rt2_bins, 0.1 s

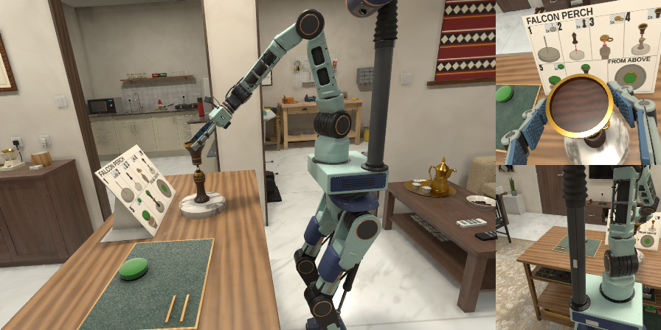R 578 -51 294, 74 19 -65, 26 -97 1, 89. Camera 397 1028 525, -3 -95 -30, -100 5 -6

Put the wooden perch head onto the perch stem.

0 128 128 125 128 128 128 121
